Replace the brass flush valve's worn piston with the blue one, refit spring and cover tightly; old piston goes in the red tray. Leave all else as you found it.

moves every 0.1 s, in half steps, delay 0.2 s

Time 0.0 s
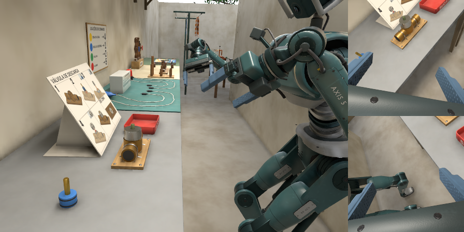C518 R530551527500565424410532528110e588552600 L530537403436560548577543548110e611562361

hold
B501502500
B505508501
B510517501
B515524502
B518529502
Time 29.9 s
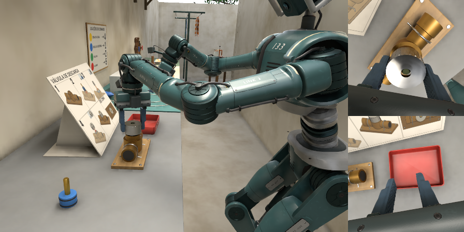C518 R479560512452588497495500600036e551539568 L469579452500600501591500542057e518540397

R491502461500492502500 L505458462498540500500
R486504434500486502500 L507474442500564500500e505478442
R481506411500480502500 L509488427500584500500e511474423
R477508394500476502500 L510498415500594498500e518480418
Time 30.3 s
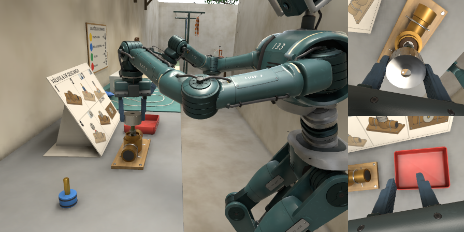C518 R478560506451587495491501600036e549539566 L470570447500600500598500522057e518536394

R475508388500476502500 L510502415500600498500e524488422
R475506388500476504500 L512512415500602498500
R475506390500476504500 L512522419498602498500
R477510392500476504500 L510536421498604500500
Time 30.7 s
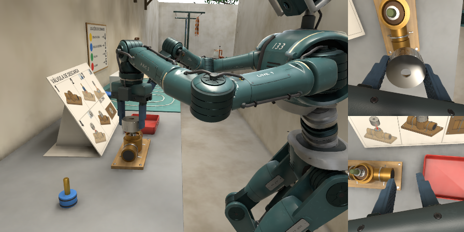C518 R473562484452587487474500597036e540539552 L472570429499600501588501453057e521532377

R480512397500480504500 L509544425500602500500
R487514412500486504500 L511550429500600498500
R493516427 L510550435498594498500
R496514449498498502500 L506554448498576500500
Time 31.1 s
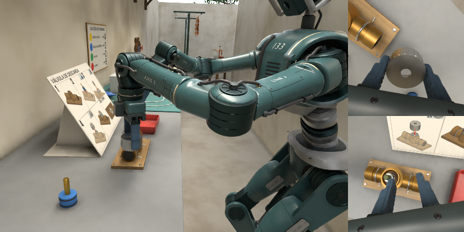C518 R468565459453585479458499591036e534538532 L475579411500600501524501403057e531535361

R498512466 L505558462500554500500
R500508484 L503558478500530500500
L501556490500514500500
L500546498
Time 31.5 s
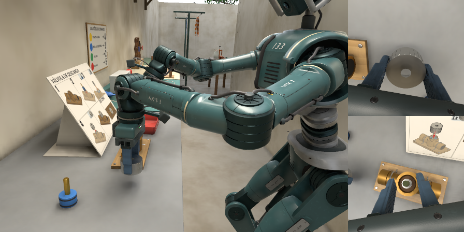C518 R468567451452585478457500590036e533538526 L476591402500600501482501402057e535538356

L500536500
L500524500
L500512500
hold
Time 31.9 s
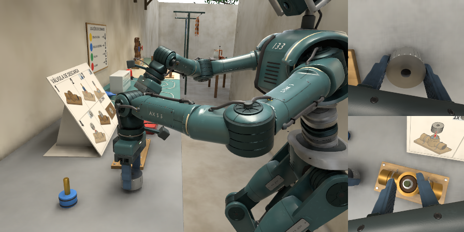C518 R468567451452585478457500590036e533538526 L476600402500600501480501402057e536541357

hold
L500500500
hold
L500500500500500500517
R500508498
R500520496500498500500
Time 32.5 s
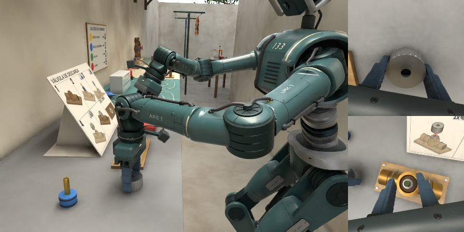C518 R468567451452585477457500590036e533538526 L476600402500600501480501402057e536542357

R500532496
R500536496
R500534498500500498500
R500530498
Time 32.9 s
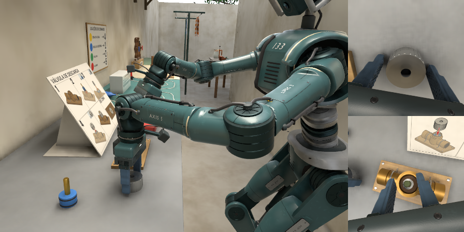C518 R468573451452585477457500590036e533541526 L476600402500600501480501402074e536542357

R500522500
R500514500
hold
R500502500
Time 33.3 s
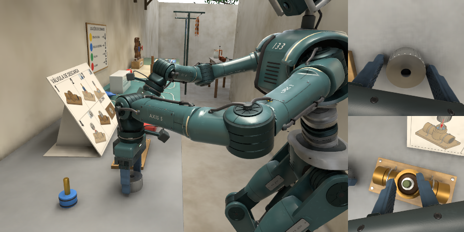C518 R468578450453585477456500590036e534543525 L476600402500600501480501402074e536542357

hold
hold
R500500500500500500464
hold
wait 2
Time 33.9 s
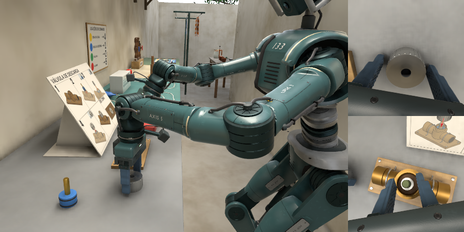C518 R468578450453585477456500590030e534543525 L476600402500600501480501402074e536542357

hold
hold
R500498500 L500498500
R500488500 L500488500
R500476500 L500472500
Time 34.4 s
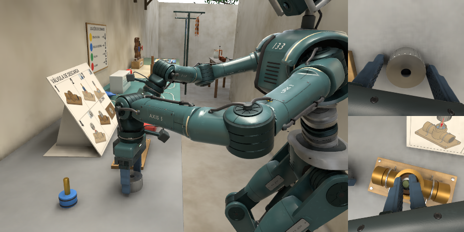C518 R468578450453585477456500590012e534543525 L476600402500600501480501402074e536542357

R500462500 L500456500
R500452500 L498444500500506500500
R500448500 L489444493497536506500
R501450506 L476450485495568511500
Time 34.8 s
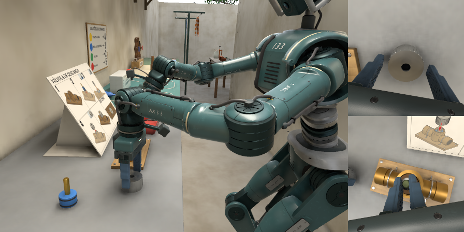C518 R468574450453585477456500590012e533541525 L476595402500600501480501402074e536540356

R499464540500508500500 L468460480490590515500
R496478578500514500500e508504551 L464466479488600517500
R496490602500518500500 L464468479484606516500
R497498606500520498500 L460468479480606516500
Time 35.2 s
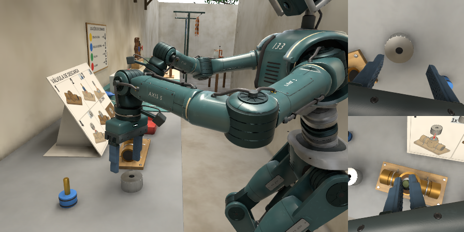C518 R468563456452585479460500592012e533537531 L471583399490600498434492425074e536534354

R497500606500520498500 L462470479476604513500e501478494
R497502606502518498500 L460472477474604513500e503478492
R497510604502518500500 L460478477470602514500e505482491
R498518602500520500500 L459486475466602514500
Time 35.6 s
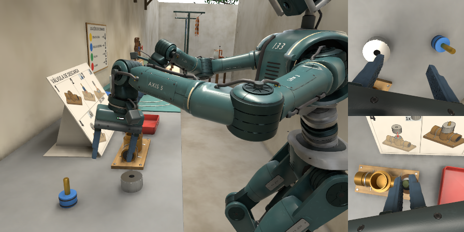C518 R467563479450586486473500596012e538539546 L463577394477597496403477494074e536530353

R498530600500520500500 L455492472462600513500
R496538598500520502500 L453496472460600511500
R497542590500518502500 L453500474458594511500
R498540582500518500500 L455504476458586511500
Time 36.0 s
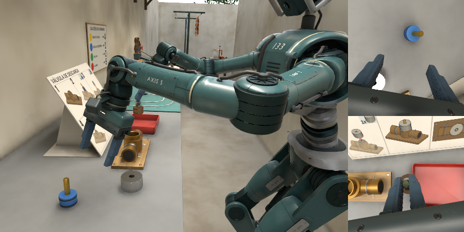C518 R467566498449586492485500599012e543541556 L455574389465593495423475559074e537528352

R498532566502514500500 L456514479465570510500
R498522546502510500500 L460522485475548507500
R501510522 L469526490485526504500
R501504506 L479522493494510501500
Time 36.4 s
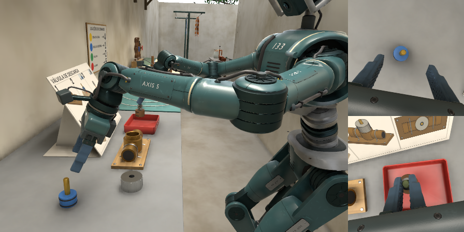C518 R466575515448585499498500600012e550544564 L445575384454588494475494597074e536528352

L488512497
L496504501
hold
hold
